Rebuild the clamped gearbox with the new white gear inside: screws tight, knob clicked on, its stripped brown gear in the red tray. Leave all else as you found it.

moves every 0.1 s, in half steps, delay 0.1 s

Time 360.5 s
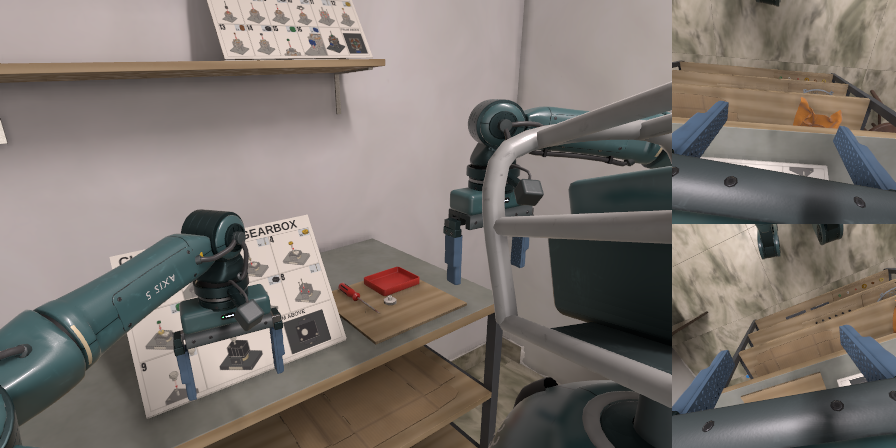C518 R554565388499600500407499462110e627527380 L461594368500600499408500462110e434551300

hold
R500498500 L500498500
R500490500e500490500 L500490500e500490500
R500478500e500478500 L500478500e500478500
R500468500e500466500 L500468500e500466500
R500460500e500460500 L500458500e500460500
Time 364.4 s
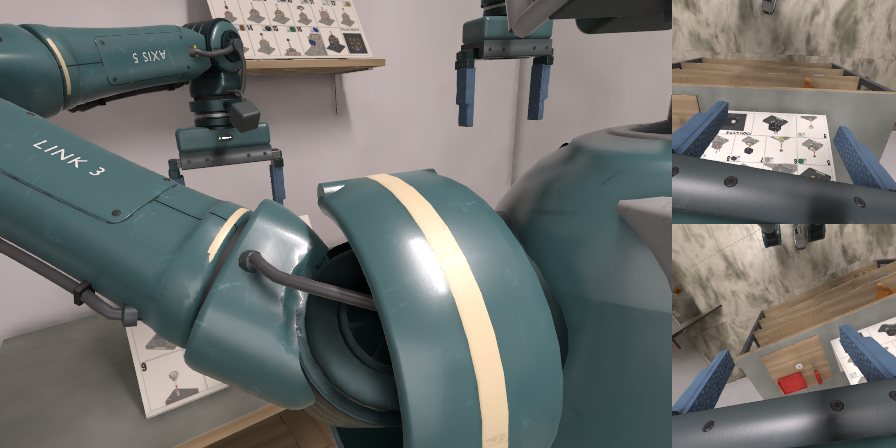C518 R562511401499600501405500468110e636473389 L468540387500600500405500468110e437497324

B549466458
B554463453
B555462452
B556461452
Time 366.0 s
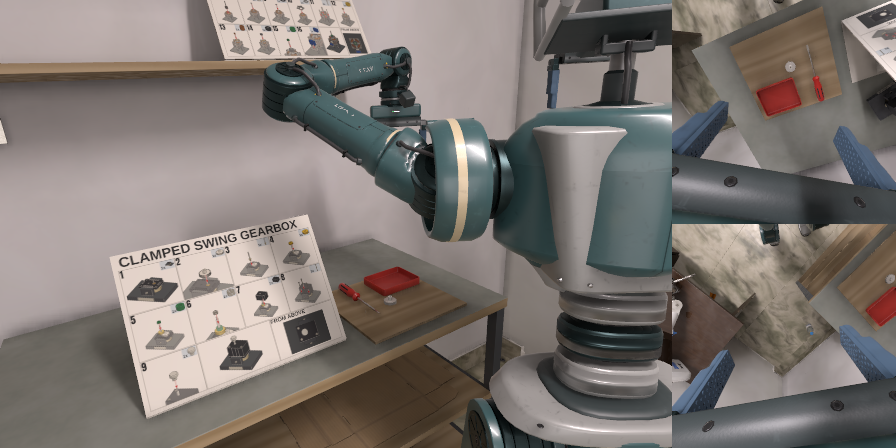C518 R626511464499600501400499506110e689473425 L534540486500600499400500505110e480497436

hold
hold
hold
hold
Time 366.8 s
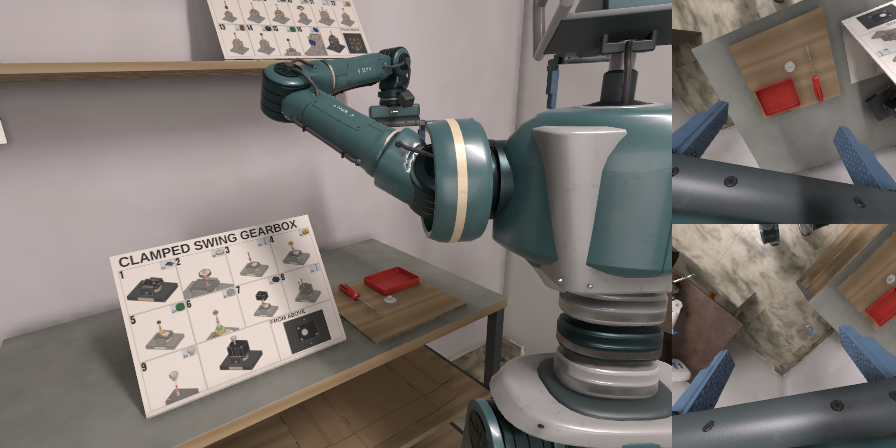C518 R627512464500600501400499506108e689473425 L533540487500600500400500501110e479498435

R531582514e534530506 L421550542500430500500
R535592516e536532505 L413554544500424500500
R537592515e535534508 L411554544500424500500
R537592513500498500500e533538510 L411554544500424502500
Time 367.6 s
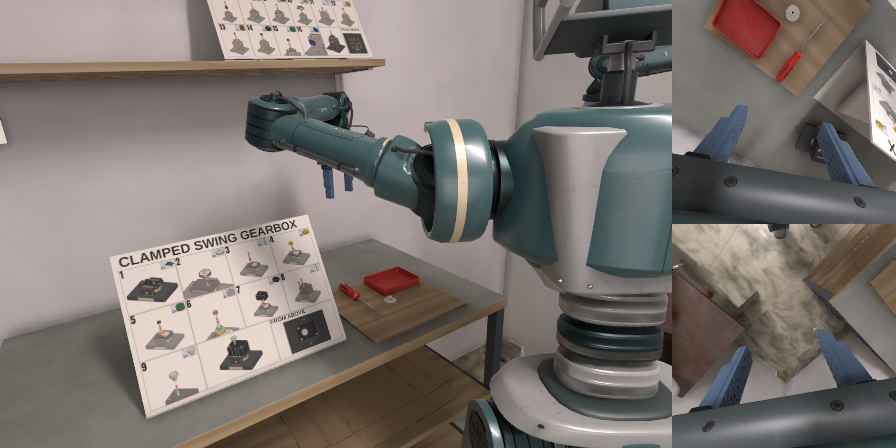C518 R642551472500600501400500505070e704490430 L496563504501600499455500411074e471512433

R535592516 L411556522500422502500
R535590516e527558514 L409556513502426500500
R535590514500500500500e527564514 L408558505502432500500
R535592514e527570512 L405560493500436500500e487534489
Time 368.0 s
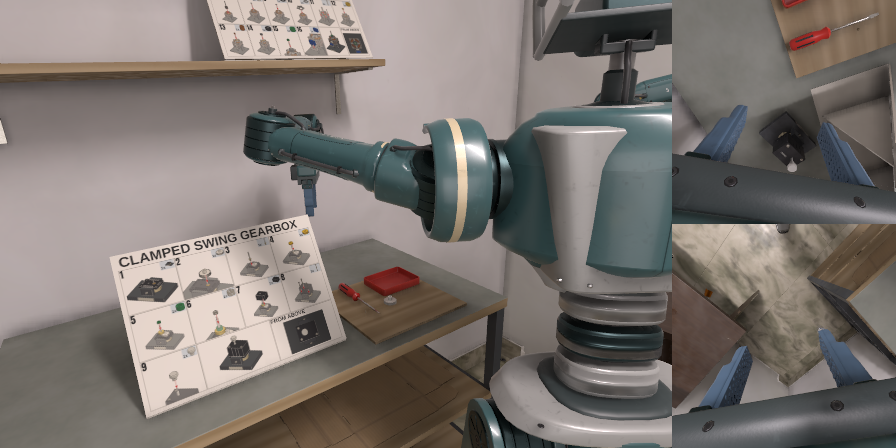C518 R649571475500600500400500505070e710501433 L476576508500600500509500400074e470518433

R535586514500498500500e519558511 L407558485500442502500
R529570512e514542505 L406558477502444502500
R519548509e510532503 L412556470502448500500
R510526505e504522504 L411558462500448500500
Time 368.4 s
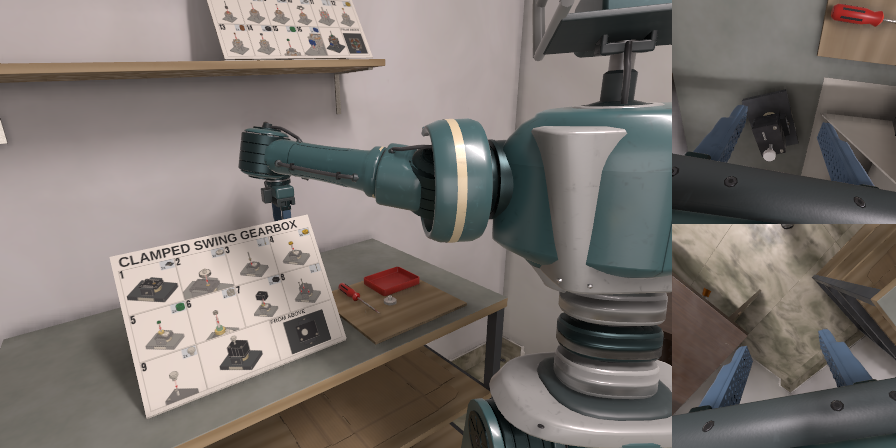C518 R656587478500600500400500504070e713511435 L457588504500600500550500413074e467524429

L415554462500450500500
R500500500 L429544467500458502500
L450530478500470502500e495520490
L473516488500484500500
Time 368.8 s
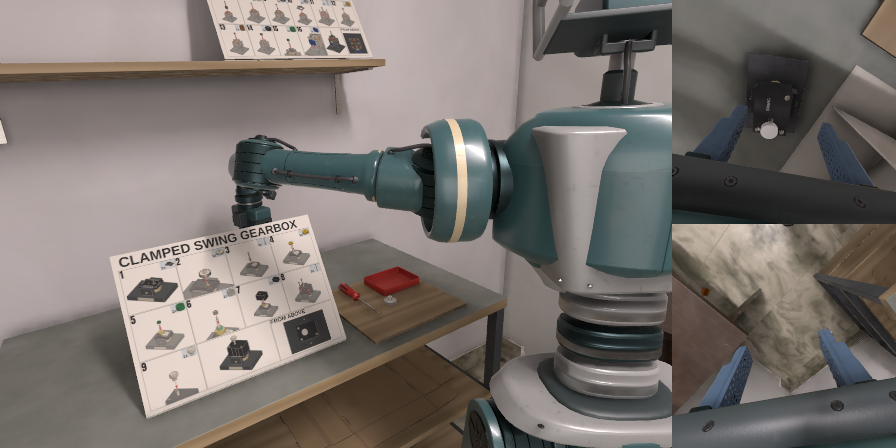C518 R656590479500600500400500504070e713512435 L441598496500600500575500434074e465528427

hold
hold
hold
hold
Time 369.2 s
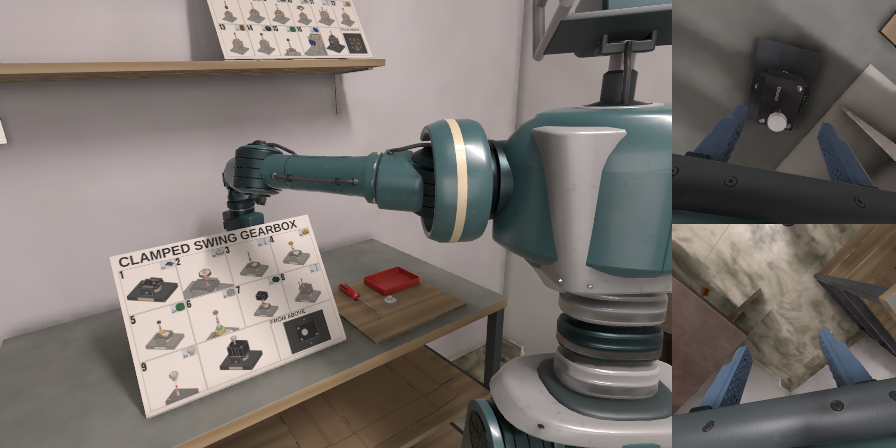C518 R656590479500600500400500504070e713512435 L439600495501600500578499438074e465529427

hold
hold
L498516502
L496534502500502502500
L494550502
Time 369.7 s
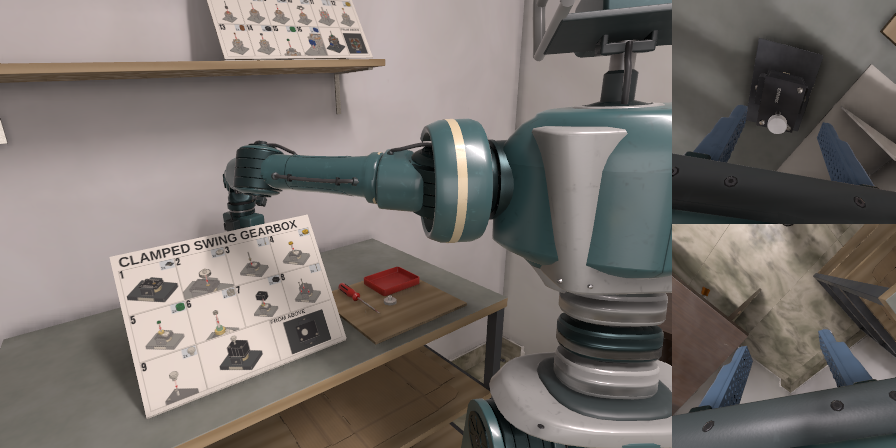C518 R656590479500600500400500504070e713512435 L438603496500600500578500437074e466530428

L494556502500502500500
L496554502
L498546502
L500538500
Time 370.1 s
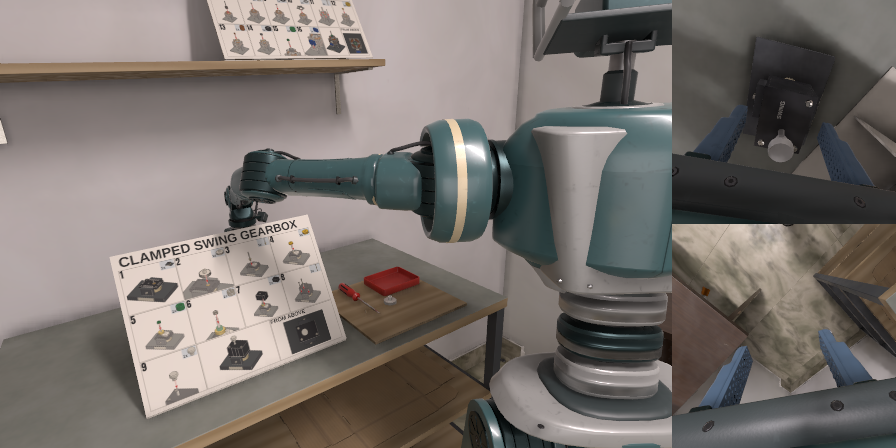C518 R656590479500600500400500504070e713512435 L438613496500600499577500437074e467533431

L500532500
L500520500
hold
hold
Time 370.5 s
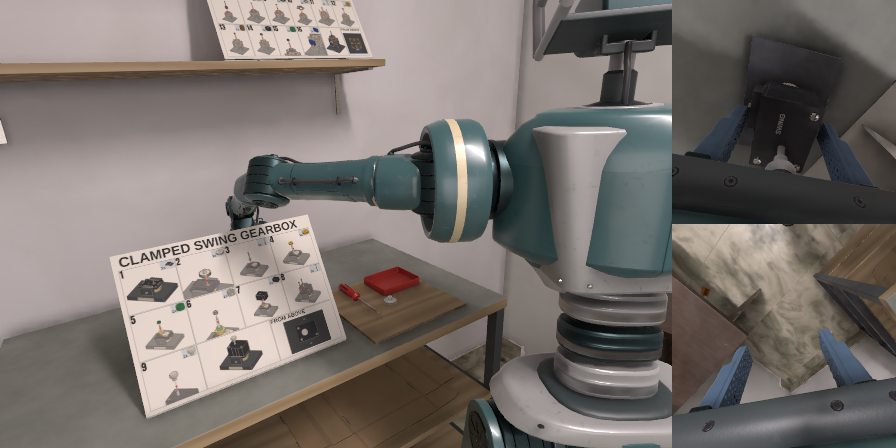C518 R656590479500600500400500504070e713512435 L438618496500600500577500437074e468536433

L500500500502500500460
L500500500500500500460
L500500500500500500460
L500500500500500500460
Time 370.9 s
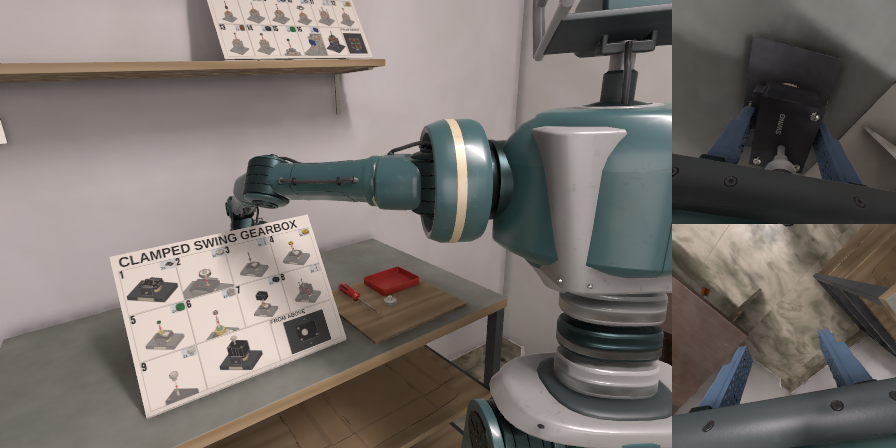C518 R656590479500600500400500504070e713512435 L438618496500600500577500437051e468536433

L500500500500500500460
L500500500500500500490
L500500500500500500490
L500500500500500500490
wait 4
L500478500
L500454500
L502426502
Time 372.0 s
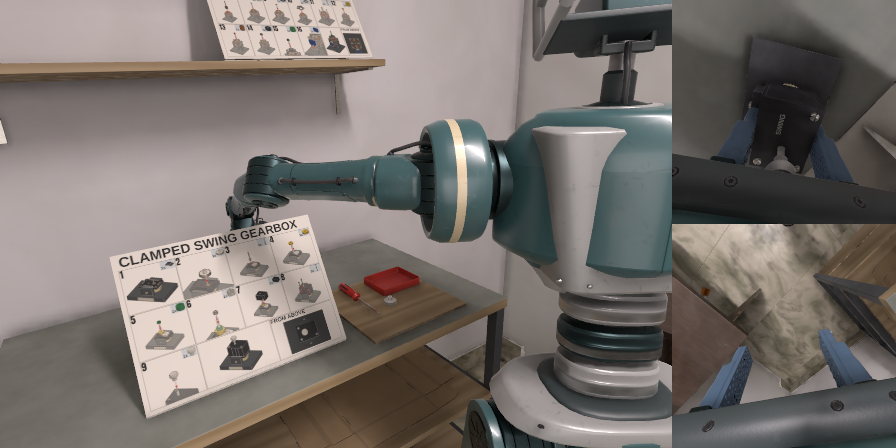C518 R656590479500600500400500504070e713513435 L438618496500600499577499437050e468535432

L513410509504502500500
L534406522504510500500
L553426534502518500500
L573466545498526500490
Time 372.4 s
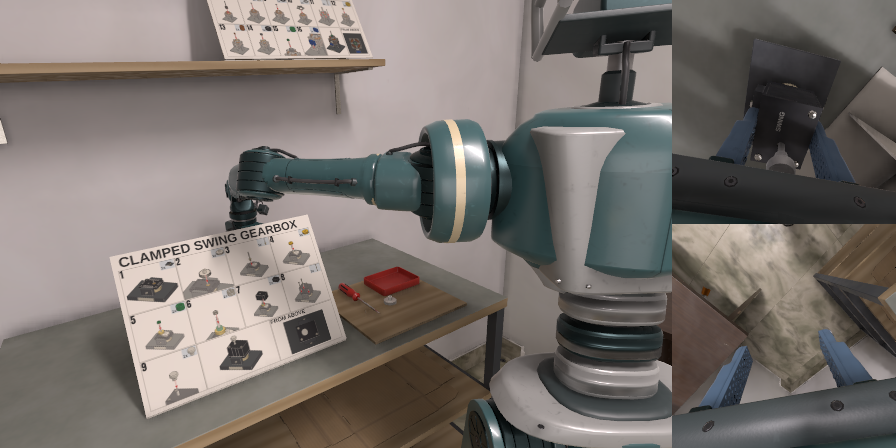C518 R656589478500600500400500504070e713512435 L441602499499600501574501433053e467530430

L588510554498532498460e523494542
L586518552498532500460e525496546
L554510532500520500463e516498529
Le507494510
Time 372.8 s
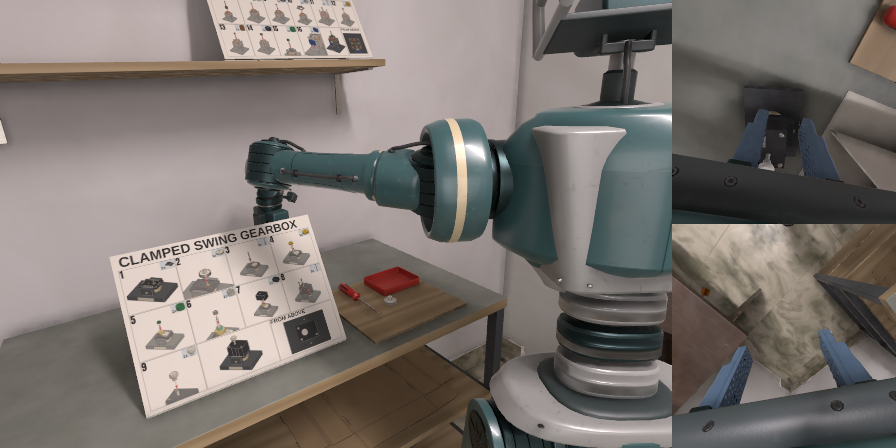C518 R656590479500600500400500504070e713512435 L458601510499600500558500419024e471528438

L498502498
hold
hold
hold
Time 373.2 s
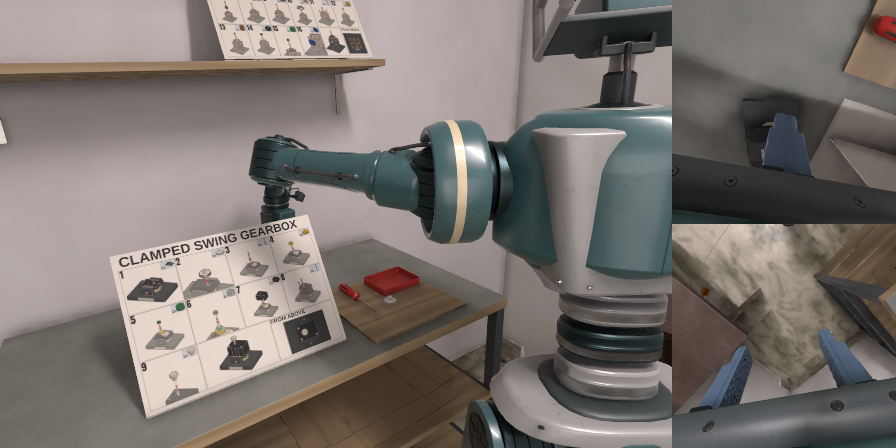C518 R656589479500600500400500504070e713513435 L459601510500600500558500418000e471528438

L487498491500496500540
L473498484500492500540
L464496478500488500540
L462496477500486500540
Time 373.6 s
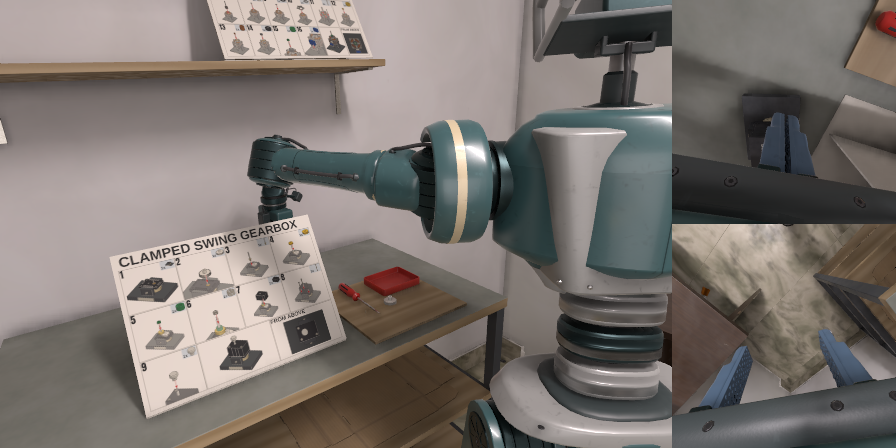C518 R656590479500600500400500504070e713513435 L455601508500600500561500421011e470528435

L462496475500486500540
L462498475500486500540
L460498475500488500540
L460496477500488500533
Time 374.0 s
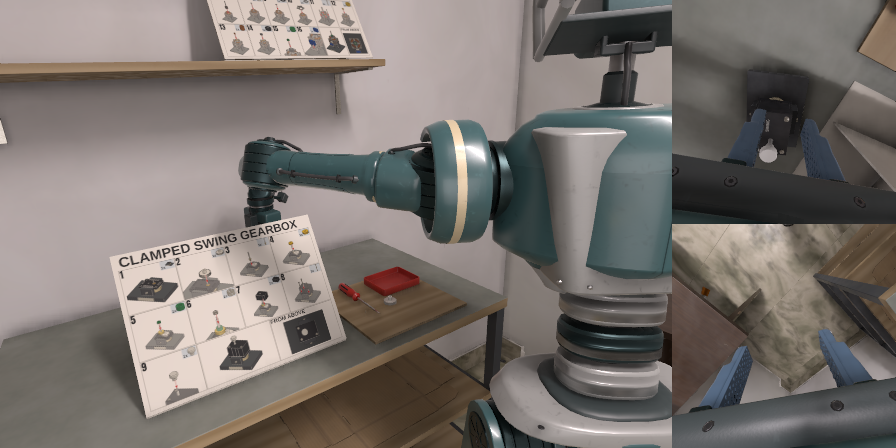C518 R656590479500600500400500504070e713513435 L447600503500600500569501427047e467529431

L464496478500488500500
L471498482500490500500
L481500487500494500500
hold
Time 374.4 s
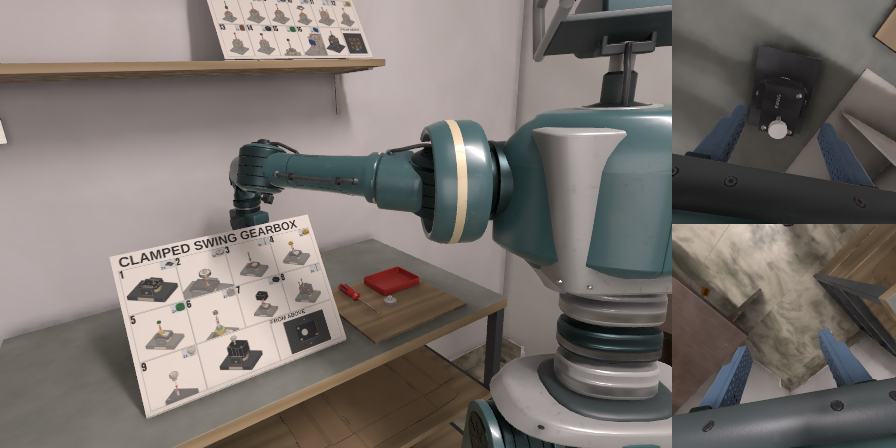C518 R656590479500600500400500504070e713513435 L440600498500600501574501433076e466529429

hold
hold
hold
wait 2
L500516500
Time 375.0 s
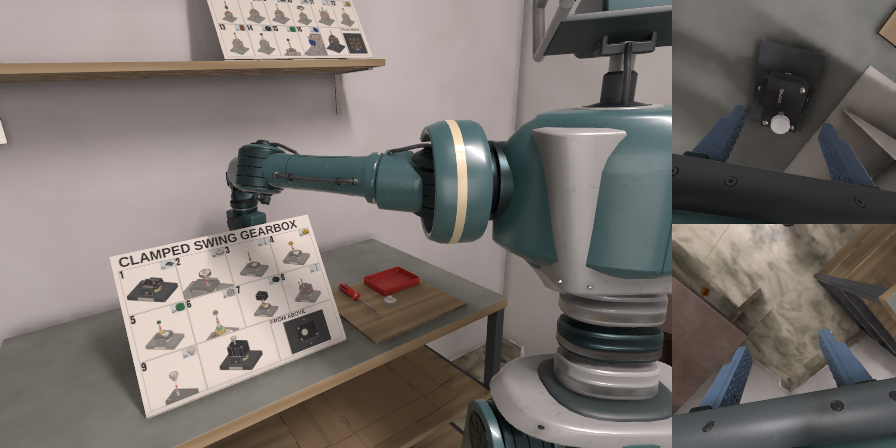C518 R656590479500600500400500504070e713513435 L440600498500600501574500433076e466529429

L498534500
L496550498498500500500
L498558498
L498556498
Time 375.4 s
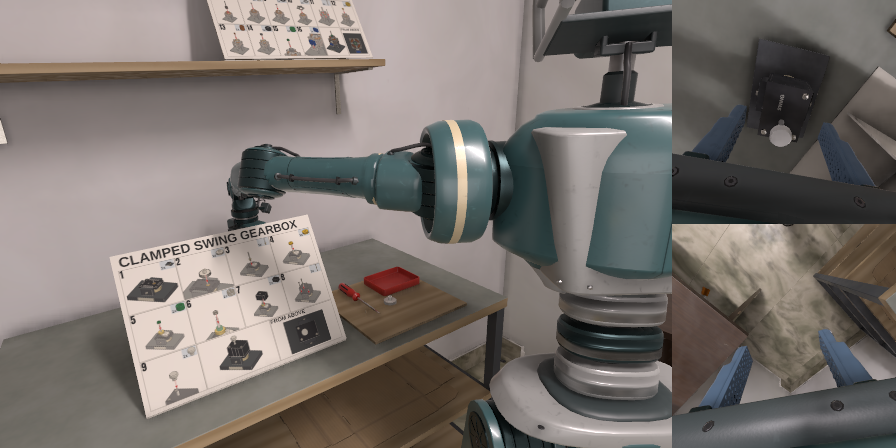C518 R656590479500600500400500504070e713513435 L440609498500600500574500433076e467532431

L498548500
L500540500
L500534500
L500520500
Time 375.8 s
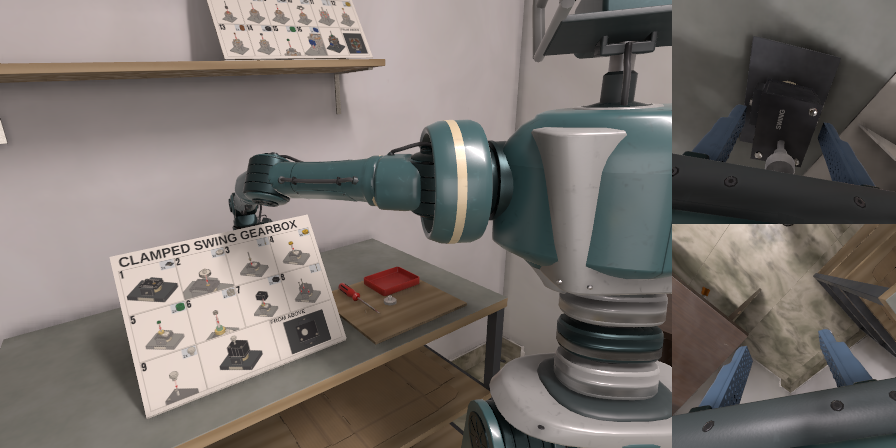C518 R656590479500600500400500504070e713513435 L439618497500600500574500433076e468535434

hold
L500500500
L500500500500498500460
L500500500500498500460
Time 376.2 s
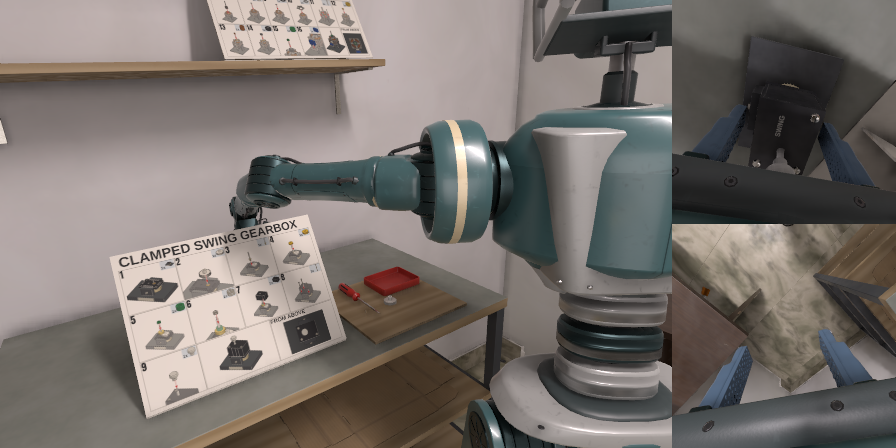C518 R656590479500600500400500504070e713513435 L439619498500600500575500433070e469536434

L500500500500500500460
L500500500500500500460
L500500500500500500460
L500500500500500500490
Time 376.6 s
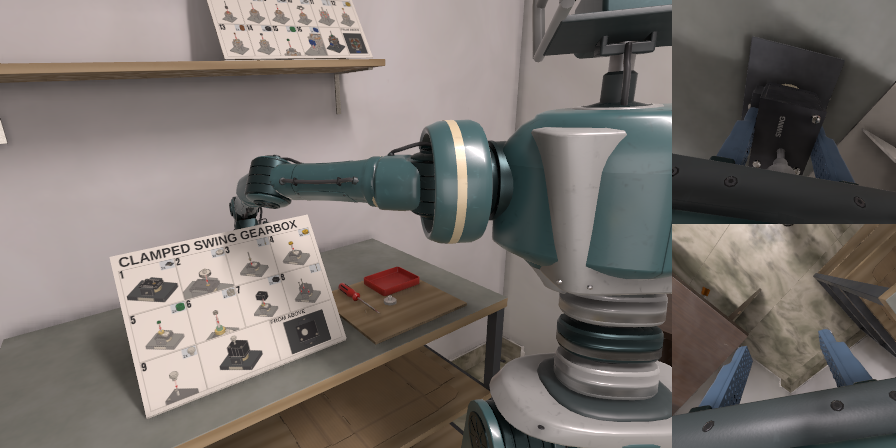C518 R656590479500600500400500504070e713513435 L439619498500600500575500433050e469536434

L500500500500500500490
L500500500500500500490
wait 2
L500488500
L500478498
L500468500
L502458500
L504460506
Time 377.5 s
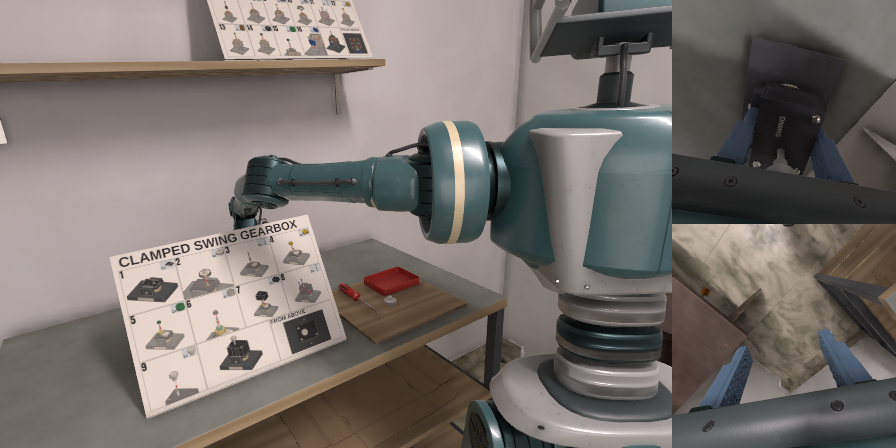C518 R656590479500600500400500504070e713513435 L439619497500600499575499433050e468536433

L504458504
hold
hold
hold
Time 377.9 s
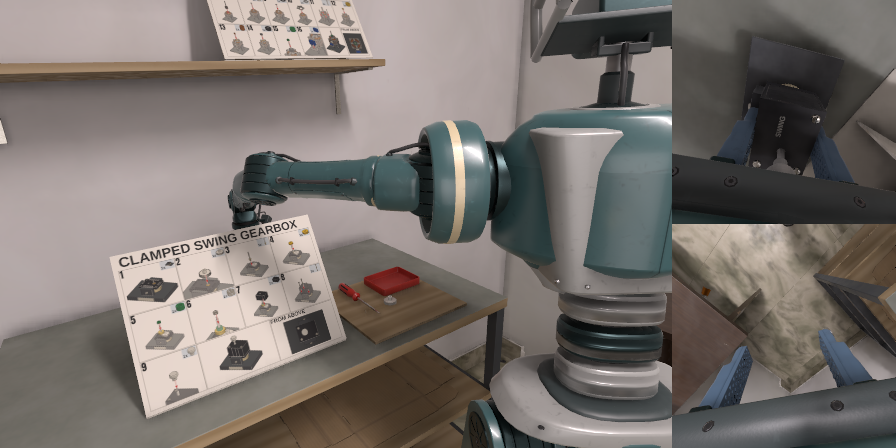C518 R656589479500600500400500504070e713513435 L439614498500600500575500433050e468534432

L504484500
hold
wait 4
L504480498
L506478498
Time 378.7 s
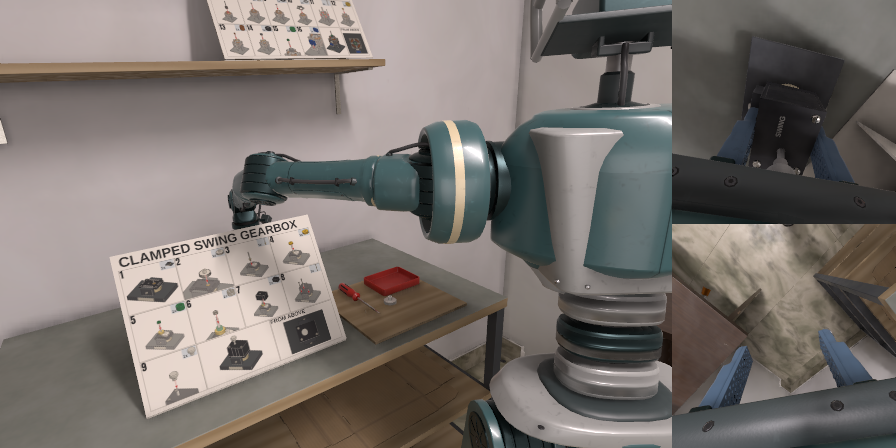C518 R656590479500600500400500504070e713513435 L439614498500600500575500433050e468534432

hold
hold
hold
L513478509500504500500
L527472518500508500500e507490512
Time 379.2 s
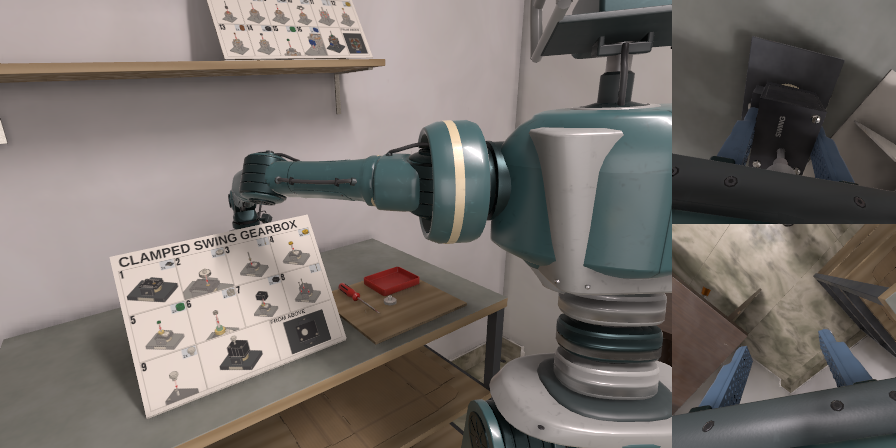C518 R656589479500600500400500504070e713513435 L440614498500600499574499433050e468534432

L546464533502512500500e509482513
L555462536502514500500e511478519
L559462540502516500500e514482521
L561462540500516500500
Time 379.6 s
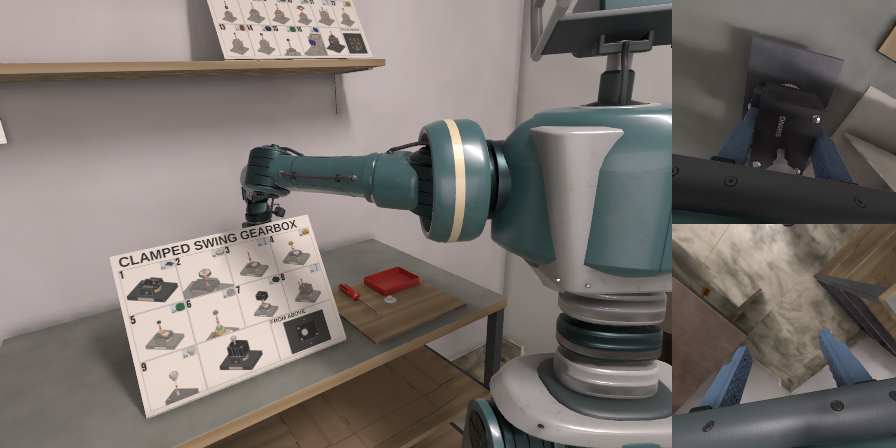C518 R656590479500600500400500504070e713512435 L448610504500600500568499427050e469531435

L563464542500518500500
L565468541502522500500
L569474539502524500500
L573476541500528500500
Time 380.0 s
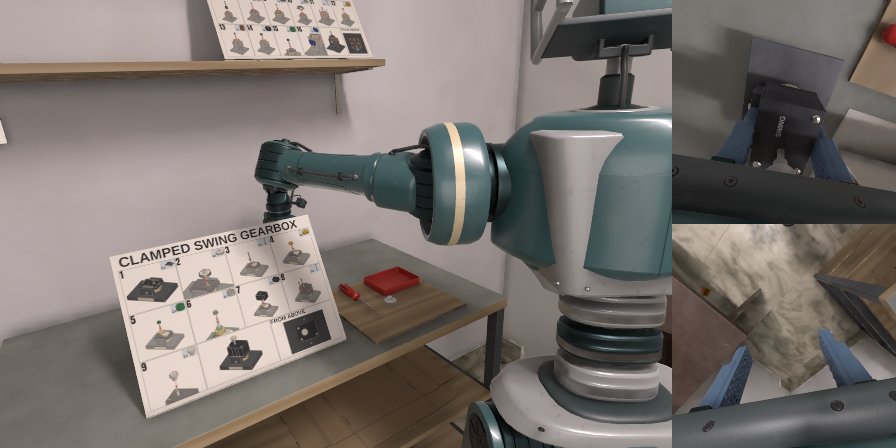C518 R656590479500600500400500504070e713513435 L463607514500600500555500416050e474530443

L577478541500530500500
L575480539502530500500
L575482535502530500500
L578482528502530500500
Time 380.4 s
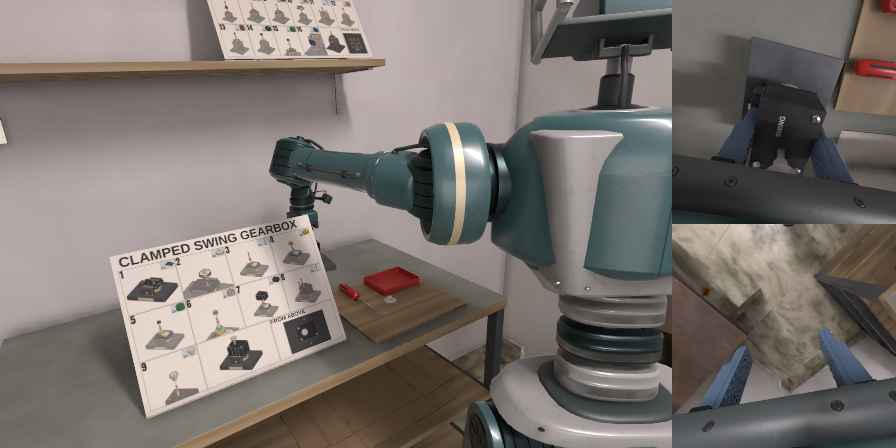C518 R656590479500600500400500504070e713513435 L476606522500600500538500407050e479530449

L582482520500530502500
L585482512500532500500
L583482504500532500500
L584482494500532500500e513482509
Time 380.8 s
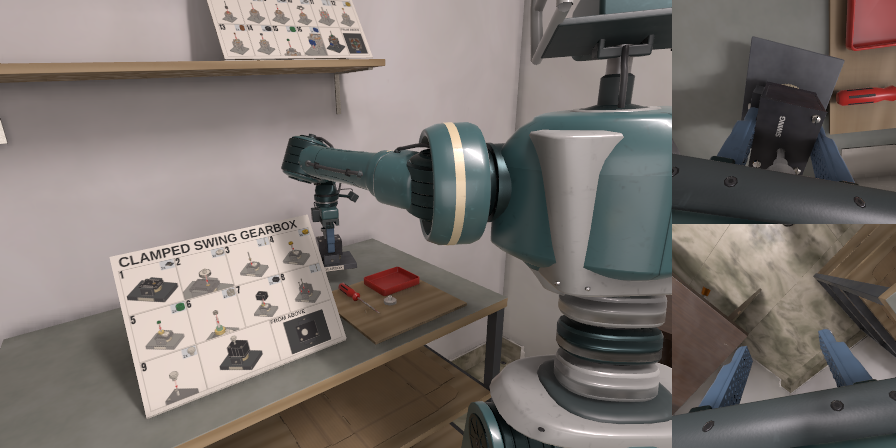C518 R656590479500600500400500504070e713513435 L495607527500600500512500401050e485529455

L583482486500530500500e511478507
L581480480500530500500e508480505
L580482474500530500500e506484504
L580480474502530500500e506484504
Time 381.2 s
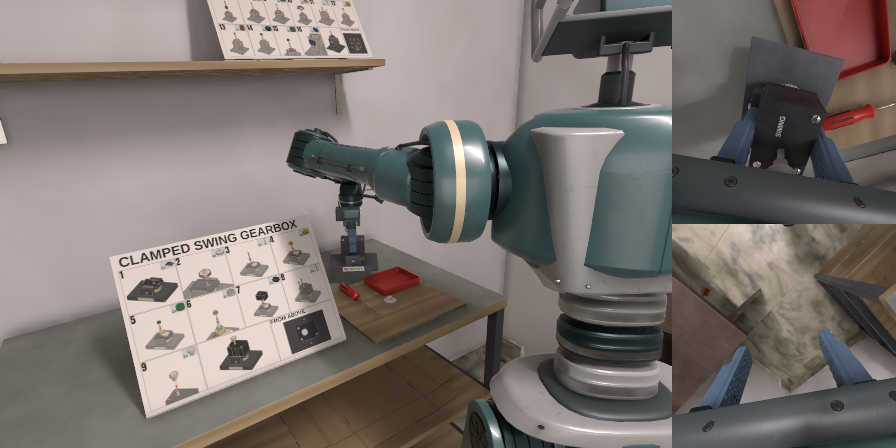C518 R656590479500600500400500504070e713513435 L512607523500600499489499401050e487526457

L580480472502530498500e508484505
L580482472500530498500
L582482472500530500500
L582482474500530500500
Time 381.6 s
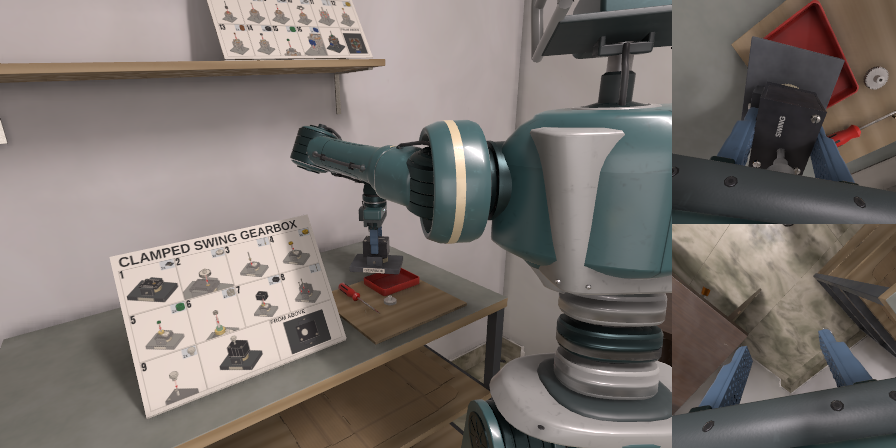C518 R656590479500600500400500504070e713513435 L527607519500600499470499405050e489525458

L582482472500530500500
L580482472500530500500
L580482472502530500500
L582482472502530500500
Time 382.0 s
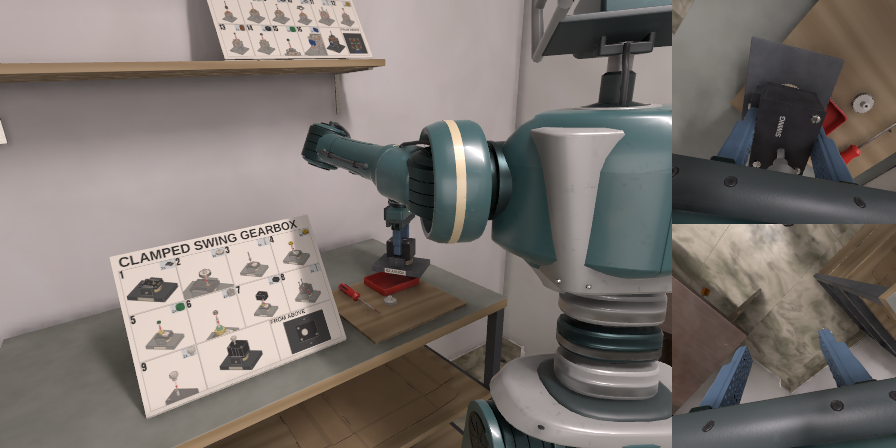C518 R656590479500600500400500504070e713513435 L546606513500600500447500415050e496524463

L582484470500528500500e540492521
L580484470500528500500e546490523
L580484470500530498500e548494523
L578482472500530498500e548496521
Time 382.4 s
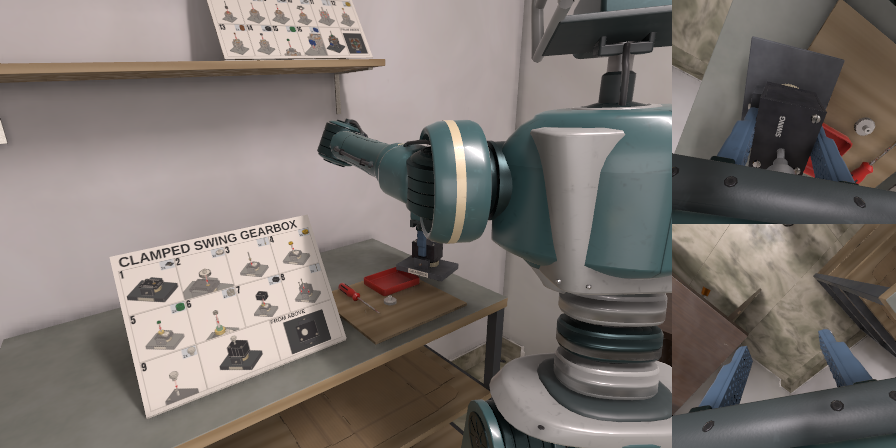C518 R656590479500600500400500504070e713513435 L563606507500600500431500428050e505524468

L578484472500530500500e552498520
L576486474500528500500e553496518
L561492478502524500500e545500515
L543498483502520500500e533502510
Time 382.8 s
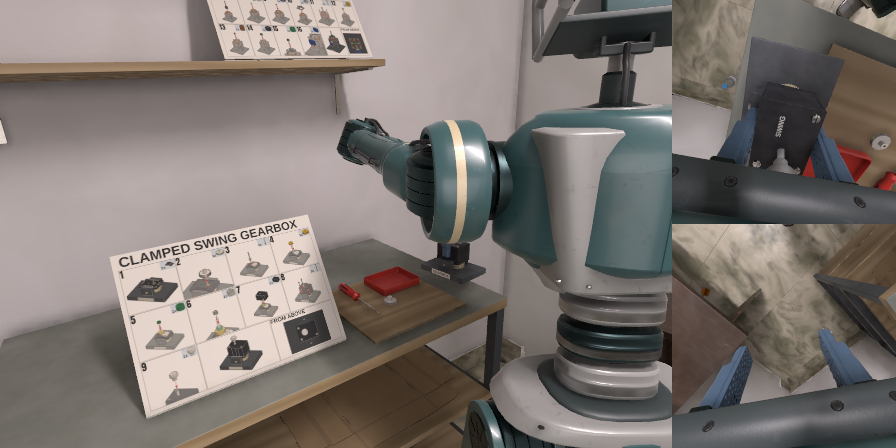C518 R656590479500600500400500504070e713513435 L578607503500600499417500444050e515524472

L525506488500512500500e527506508
L518514493e521512507
L510516495e514512505
L504514498e506504502
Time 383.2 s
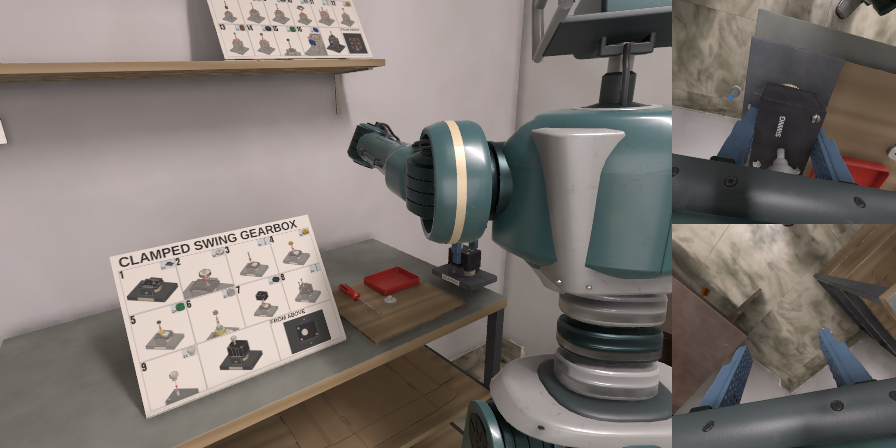C518 R656590479500600500400500504070e713513435 L582612501500600499414499448050e519527473

L500502498
hold
hold
hold
hold
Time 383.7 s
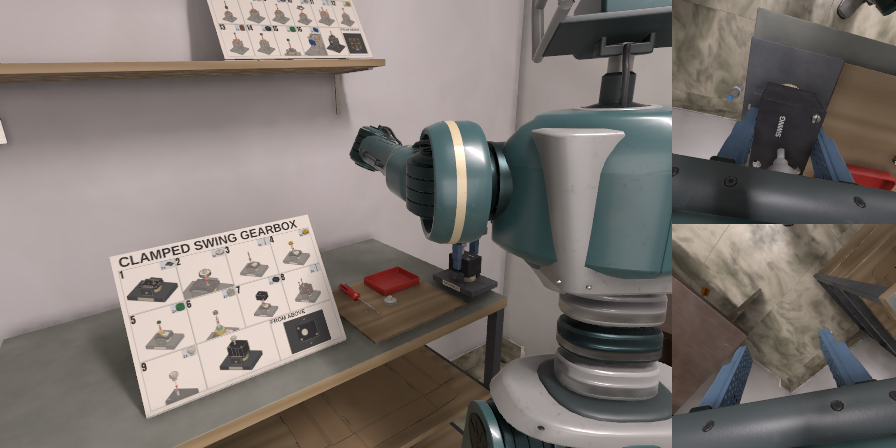C518 R656590479500600500400500504070e713513435 L582615501500600499414500448050e520528473

hold
hold
hold
hold
L500486498
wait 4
L498488496
L496492496
L496494494
L498494496
